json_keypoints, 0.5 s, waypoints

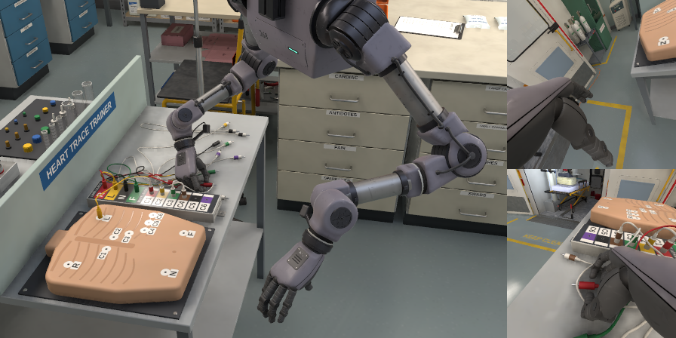R 184 -237 -3, -39 29 -87, 73 67 -10, 14, tips 16 26 108, 23 66 109, 5 43 74, -11 40 66, -27 38 59. L 329 383 141, 0 0 -100, -100 0 0, 96, tips 15 12 123, 26 -105 124, 5 -106 125, -16 -106 122, -40 -102 103. Base. Camera 852 1061 1044, -45 -69 -56, -83 55 -1
{"right": {"points": [231.2, -271.8, 101.9, 172.0, -248.3, -1.1, 196.7, -225.7, -4.7], "thumb": [15.6, 26.1, 108.0], "index": [22.7, 66.1, 108.6], "middle": [5.0, 43.4, 74.0], "ring": [-11.3, 40.3, 65.8], "little": [-27.1, 38.1, 59.1]}, "left": {"points": [328.8, 383.0, 260.6, 270.8, 383.0, 140.5, 386.8, 383.0, 140.6], "thumb": [15.0, 12.0, 123.1], "index": [25.9, -105.4, 124.4], "middle": [5.0, -106.2, 125.3], "ring": [-16.1, -106.3, 121.7], "little": [-39.7, -102.0, 103.2]}, "base": [0.0, 0.0, 0.000]}

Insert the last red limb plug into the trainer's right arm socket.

{"right": {"points": [230.3, -272.5, 100.7, 176.2, -244.2, -3.2, 191.3, -230.7, -5.3], "thumb": [16.5, 36.7, 105.1], "index": [22.3, 57.7, 106.2], "middle": [5.0, 43.5, 68.8], "ring": [-11.4, 40.3, 60.5], "little": [-27.2, 38.1, 54.9]}, "left": {"points": [328.6, 382.9, 260.4, 270.6, 382.9, 140.4, 386.6, 382.9, 140.4]}, "base": [-0.3, -0.2, 0.000]}
